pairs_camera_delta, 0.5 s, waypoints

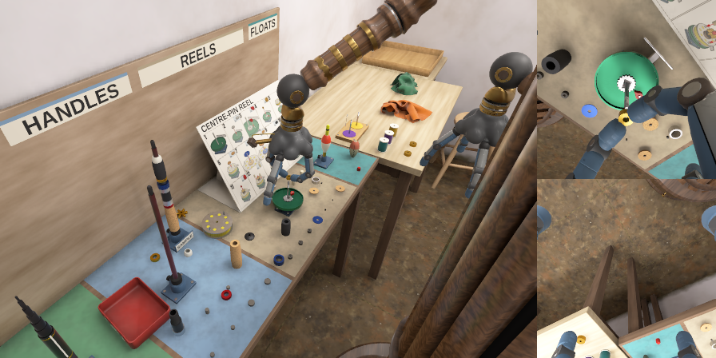R 559 -31 955, 0 78 63, -95 -20 24, 195, tips 0 -110 179, 109 0 179, 0 109 179, -109 0 179. L 62 -2 1020, 0 77 63, -84 -34 43, 11, tips 0 15 162, 121 0 174, 0 -15 162, -128 0 171. Base. Camera 764, 0 -78 -63

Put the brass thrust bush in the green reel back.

R: position x=+0 y=+0 z=+0 rotation rx=+0.0 ry=+0.1 rz=-0.1 | L: position x=-1 y=+15 z=+12 grip=-11 thumb thumb_x=+0 thumb_y=-2 thumb_z=-1 index index_x=+0 index_y=+0 index_z=+0 middle middle_x=+0 middle_y=+4 middle_z=-2 ring ring_x=-3 ring_y=+0 ring_z=-2 | base forward=+0 left=+0 turn_left=+0.0
